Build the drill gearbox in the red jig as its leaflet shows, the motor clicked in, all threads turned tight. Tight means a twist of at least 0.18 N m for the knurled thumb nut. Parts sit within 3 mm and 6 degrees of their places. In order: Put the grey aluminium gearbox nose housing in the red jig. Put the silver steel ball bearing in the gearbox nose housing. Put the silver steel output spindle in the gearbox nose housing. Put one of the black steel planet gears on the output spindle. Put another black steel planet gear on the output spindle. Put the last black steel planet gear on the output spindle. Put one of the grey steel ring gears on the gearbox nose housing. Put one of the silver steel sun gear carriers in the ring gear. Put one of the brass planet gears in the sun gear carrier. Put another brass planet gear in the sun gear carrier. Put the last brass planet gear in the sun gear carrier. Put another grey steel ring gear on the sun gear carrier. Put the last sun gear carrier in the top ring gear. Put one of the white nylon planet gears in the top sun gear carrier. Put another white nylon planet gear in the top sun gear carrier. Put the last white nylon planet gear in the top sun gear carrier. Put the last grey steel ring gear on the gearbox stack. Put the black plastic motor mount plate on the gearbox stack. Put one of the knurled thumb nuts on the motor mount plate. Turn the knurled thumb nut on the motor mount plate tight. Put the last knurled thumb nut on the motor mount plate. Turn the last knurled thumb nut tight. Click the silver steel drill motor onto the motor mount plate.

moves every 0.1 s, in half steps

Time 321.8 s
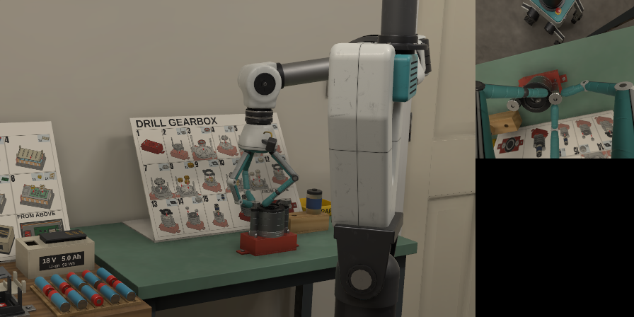C510 R513604658500600500401500512028t500479667i518510668m483510667e596516685

R500496497500450500500
hold
hold
hold
hold
R501498496500544500500t500505500i496498500m504498500
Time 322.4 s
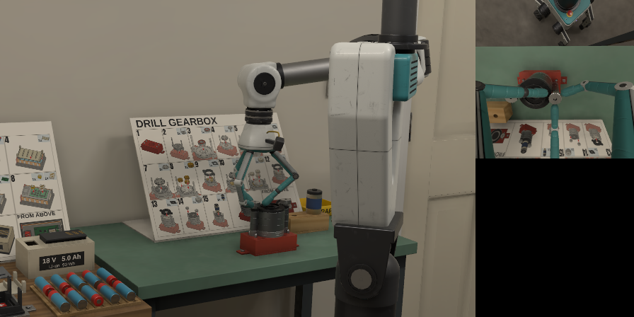C510 R513604658500600500400500498028t500479667i518510668m483510667e596517685

R501498496500588500500
R501498496500620500500t500501500i499500500m501500500
R500498497500628500500t500501499i496498498m503498498
R501498499500630500500t500504497i493496496m506495496
R500496497501630501500t500508495i490495494m509494494
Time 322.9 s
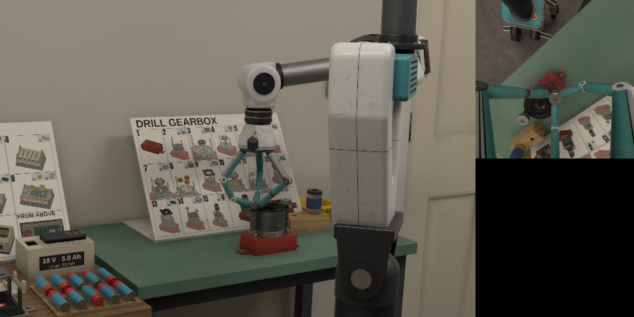C510 R513604658500600500428500569020t500483667i514507667m486508667e596516685

R501496499501630501500m508495496
R503496497500632500500t500506497
R503496497500632500500
R503496497500632500500e507500498
R503496497500630500500
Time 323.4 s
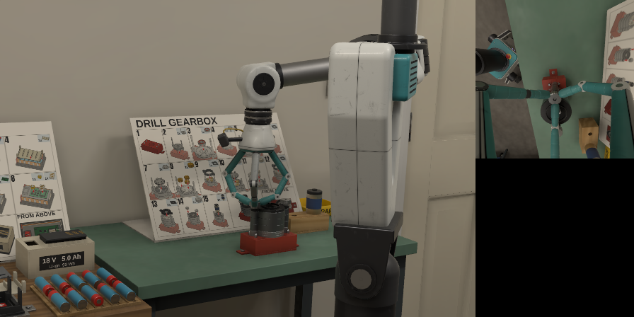C510 R513604658501600500517500599019t500484666i515507667m487508666e595516685

R503496497501630501500
R503496497501632501500
R503496497501632501500
R503496497499632501500
R503496497499630501500
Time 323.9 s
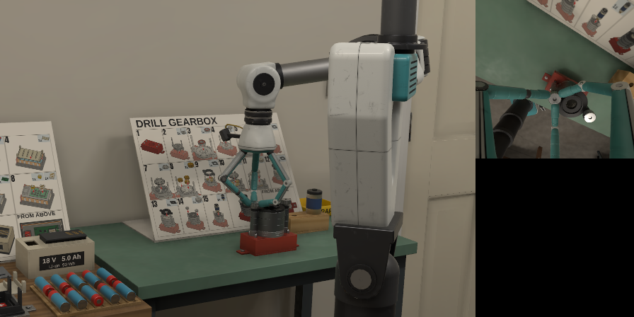C510 R513604658500600500591500541018t500484666i514506667m487508666e596516685

R503496497500630500500i490498495m507495496
R501496496500630500500e508504500
R501496496501632501500
R500496497501632501500
R503496497501632501500
